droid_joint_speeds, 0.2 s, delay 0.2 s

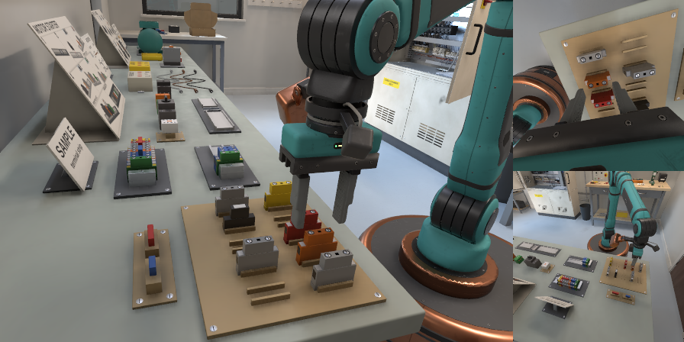R joints -15 9 99 0 72 115, 711 176 69, 0 0 -100, 99 -17 0, 50. Camera 973 490 312, -42 -80 -42, -90 44 5

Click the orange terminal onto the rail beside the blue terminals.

[0.00, 0.02, 0.08, 0.00, -0.11, 0.00, 0.54]
